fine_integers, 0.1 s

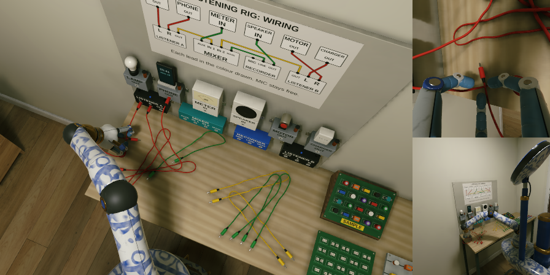R 551 359 40, 45 -33 -83, -65 51 -56, 27, tips 0 -22 133, 18 10 133, -19 11 133. Base. Camera 199 -103 1282, 35 13 -93, 38 -92 1
55103,35925,4001,-12165,24913,-7523,2661,0,-2159,13272,1808,1038,13305,-1854,1082,13282,0,0,0

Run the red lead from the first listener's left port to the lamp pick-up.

55813,34855,3669,-8990,26822,-8131,2689,0,-2154,13325,1819,1067,13327,-1840,1105,13268,-4,-1,0
